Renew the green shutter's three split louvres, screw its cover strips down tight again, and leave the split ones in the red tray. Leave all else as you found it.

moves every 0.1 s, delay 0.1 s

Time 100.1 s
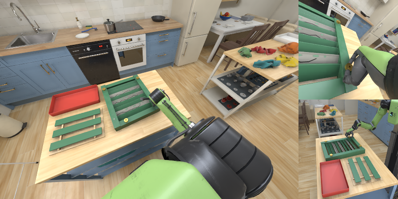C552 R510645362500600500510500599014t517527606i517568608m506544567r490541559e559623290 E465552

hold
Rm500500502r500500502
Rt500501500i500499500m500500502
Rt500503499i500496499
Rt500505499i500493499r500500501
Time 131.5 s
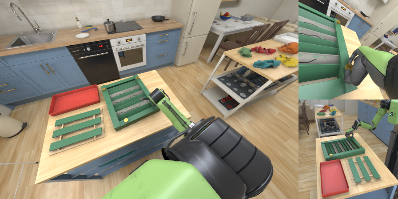C552 R510645362500600500511500599009t514530606i522564608m506544571r490541564e559623290 E465552

Rt495508498i503493498
Rt496508498i502493498
Rt498508498i501493498
Rt497502500i503499500
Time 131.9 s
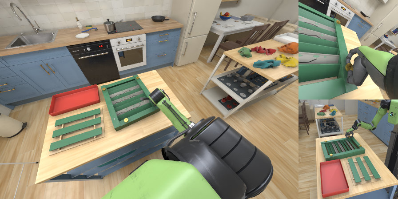C552 R510645362500600500511500599005t507532606i528560608m506544571r490541564e559623290 E465552

Rt496499500i503503500
Rt496497500i503504500
Rt501497500i500505500
Rt508496500i494506500
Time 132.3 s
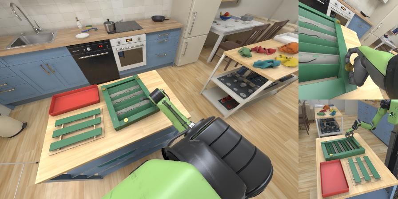C552 R510645362500600500511500599009t504530606i531564608m506544571r490541564e559623290 E465552

Rt513496500i488505500
Rt513497500i488503500
Rt508500499i493499499
Rt504504499i498495499
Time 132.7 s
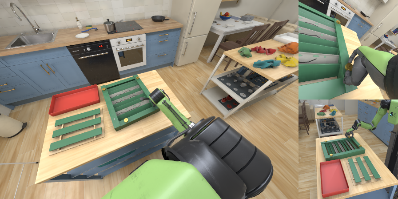C552 R510645362500600500511500599015t518527606i518569608m506544571r490541564e559623290 E465552

Rt501507499i501492499
Rt499507499i501492499
hold
Rt497505498i501494498
Rt497505498i503494498
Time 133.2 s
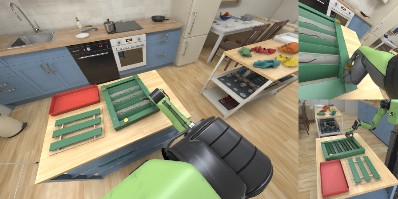C552 R510645362500600500511500599010t518530607i518565609m506544571r490541564e559623290 E465552

Rt495506498i504494498
Rt495507498i505493498
Rt495507498i504493498
Rt496508498i504493498
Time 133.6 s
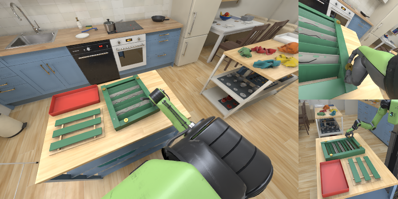C552 R510645362500600500511500599008t512531606i523563609m506544571r490541564e559623290 E465552

Rt497508498i502493498
Rt496503500i503498500
Rt496500500i503501500
Rt496498500i503504500
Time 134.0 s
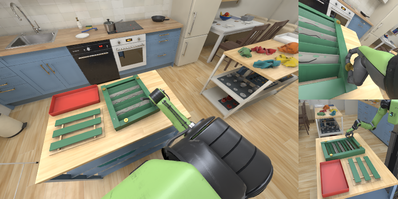C552 R510645362500600500511500599005t506533607i529560609m506544571r490541564e559623290 E465552

Rt499497499i501504499
Rt505496499i496506499
Rt511496500i490505500
Rt514497500i488504500
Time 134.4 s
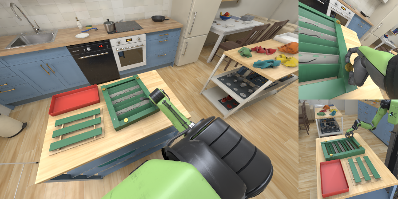C552 R510645362500600500511500599012t507529606i528566608m506544571r490541564e559623290 E465552

Ri491501500
Rt505502499i496497499
Rt502505499i500493499
Rt500507499i501492499
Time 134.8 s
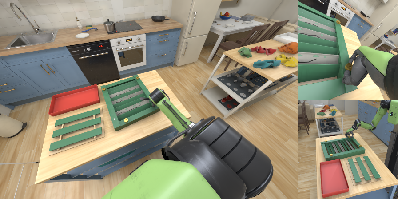C552 R510645362500600500511500599013t519528606i517567608m506544571r490541564e559623290 E465552

Rt499506499i501493499
Rt498505499
Rt497505498i502494498
Rt496505498i504494498
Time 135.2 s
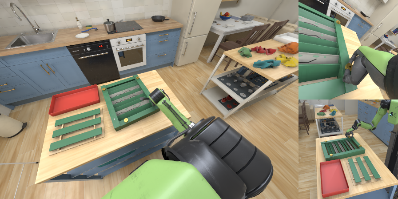C552 R510645362500600500511500599010t517530606i518564608m506544571r490541564e559623290 E465552

Rt495506498i505494498
Rt495507498i505493498
Rt495508498i503493498
Rt496508498i502493498
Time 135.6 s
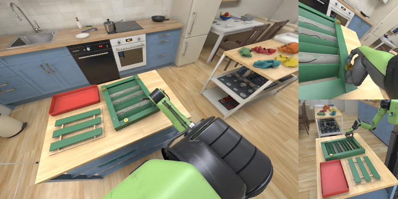C552 R510645362500600500511500599007t510531606i526562608m506544571r490541564e559623290 E465552

Rt498508498
Rt497501500i503500500
Rt496498500i504503500
Ri504504500
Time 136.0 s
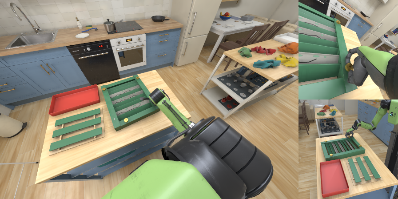C552 R510645362500600500511500599006t505532606i530561608m506544571r490541564e559623290 E465552

Rt502497500i499505500
Rt508496500i492505500
Rt513496500i487505500
Rt513497500i489503500
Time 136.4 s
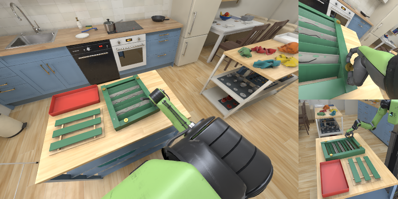C552 R510645362500600500511500599014t512528606i523568608m506544571r490541564e559623290 E465552

Rt508501499i494499499
Rt503504499i499494499
Rt500507499i501491499
Rt499506499i501492499
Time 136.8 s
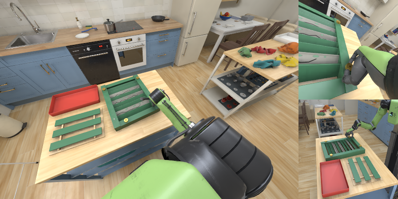C552 R510645362500600500511500599011t519529606i518565608m506544571r490541564e559623290 E465552

Rt498505499
Rt497505499i502494498
Rt496505498i503494497
Rt495506498i504494498
